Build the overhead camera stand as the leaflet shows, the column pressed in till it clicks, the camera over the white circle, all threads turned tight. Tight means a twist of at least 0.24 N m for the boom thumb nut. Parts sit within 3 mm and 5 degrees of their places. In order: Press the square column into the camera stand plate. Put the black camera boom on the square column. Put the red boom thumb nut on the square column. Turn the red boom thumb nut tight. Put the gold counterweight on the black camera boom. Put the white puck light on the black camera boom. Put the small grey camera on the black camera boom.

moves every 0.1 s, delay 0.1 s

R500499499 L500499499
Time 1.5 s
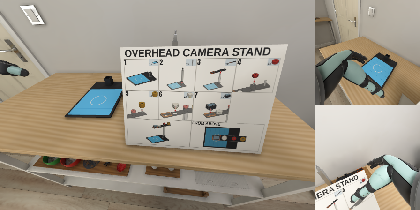C542 R571506300448554567578497563081t513490603i518589604m503590605e627525224 L431519299547565560584487448081t513510603i518411604m503411605e372516225 E506522

R500497498 L500497498
R500492497e500495499 L499493497e501492494
R500488497501500500500e500488496 L499488497501500500500e502483489
R499483496e499483494 L499483496e501478491
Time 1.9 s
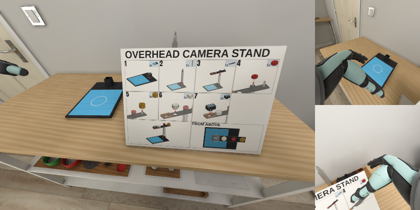C541 R571506301448554567578497563081t513490603i518589604m503590605e627525224 L431519300547565560584487448081t513510603i518411604m503411605e373515223 E506522

R499481496e499479495 L500481496e501474493
R500478498e499477496 L500478498e501471494
R500475499e498476497 L499475499e501470494
R500473499e498476499 L499474499e502470494
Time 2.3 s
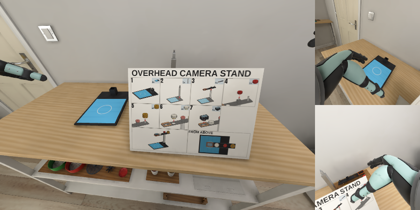C538 R572509308449553567578497563081t513490603i518589604m503590605e627529230 L432522308547565560584488448081t513510603i518411604m503411605e375517228 E506522

R500476499e498477497 L500477498e501472495
R500478499501500500500e499478496 L500477498501500500500e501472494
R500478499e499478496 L499478499e502471493
R500478499e498477496 L499479499e502471493
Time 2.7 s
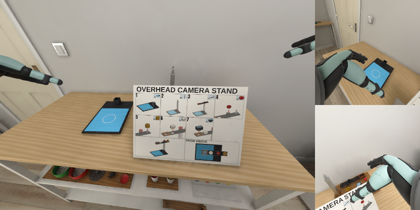C535 R573511315449553567578496562081t513490603i518589604m503590605e627530234 L433524315547565560584488447081t513510603i518411604m503411605e376515232 E506522

R500479499e498478497 L500478499e503471493
R500480499e498479498 L499479499e504471492
R500481499e498479497 L499481499e504471492
R500479499e498478497 L500479499e505470492
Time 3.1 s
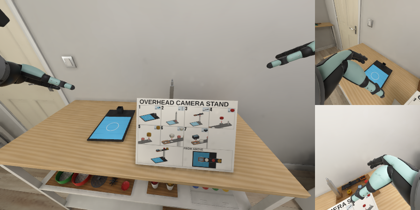C532 R573514321449553568578496562081t513490603i518589604m503590605e627532239 L434527321547565560584488447081t513510603i518411604m503411605e379513235 E506522

R500479499e498479498 L500479498e505470492
R500480499e498480498 L499481499e504471493
R500479499e498478498 L499479499e505470493
R500478499e498477498 L500477499e506469493
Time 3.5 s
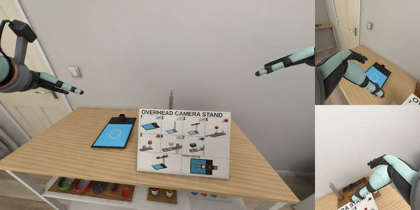C529 R574517328449553568578496562081t513490603i518589604m503590605e628535244 L435530328547565560584488447081t513510603i518411604m503411605e382513238 E506522

R500478500e498477498 L500477499e507469493
R500479500e498478498 L500479499e506471494
R500479499e498479499 L500479499e505472495
R500479499499500500500e498479499 L499479499e505472495
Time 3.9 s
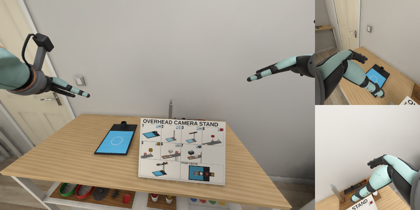C527 R575518333449553568578496562081t513490603i518589604m503590605e627535247 L435531333547565560584488447081t513510603i518411604m503411605e385509240 E506522

R500479499e498478498 L499479499e505472495
R500479499e498478498 L500478500e506472496
R500480500e498479498 L500479500499500500500e506473497
R500480500e498480499 L500480499e505475497
